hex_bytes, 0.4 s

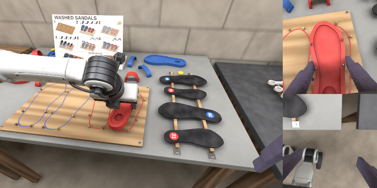R 332 321 104, 0 100 0, 96 0 -26, 128. L -66 378 366, 6 86 50, 99 -1 -11, 74. Base. Camera 440, 0 66 75, 100 0 0

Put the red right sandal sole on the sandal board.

80080080080080080000086C8CB8FF8087FA8267EF800800800
